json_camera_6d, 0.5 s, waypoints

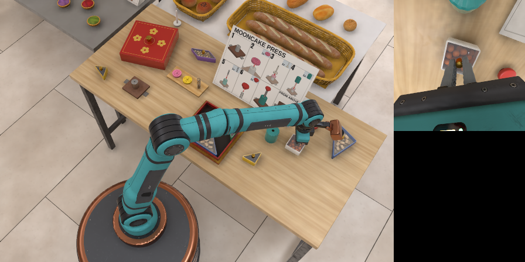R 427 44 1673, 2 50 87, 11 -86 49, 14. Base. Camera 1536, -2 -49 -87
{"arm": {"position": [0.427, 0.044, 1.673], "rotation": [-0.994, -0.085, 0.068, 0.108, -0.864, 0.492], "gripper": 0.014}, "base": [0.000, 0.000, 0.000]}

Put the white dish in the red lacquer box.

{"arm": {"position": [0.390, -0.001, 1.604], "rotation": [-1.000, -0.014, 0.028, 0.026, -0.868, 0.496], "gripper": 0.000}, "base": [0.000, 0.000, 0.000]}
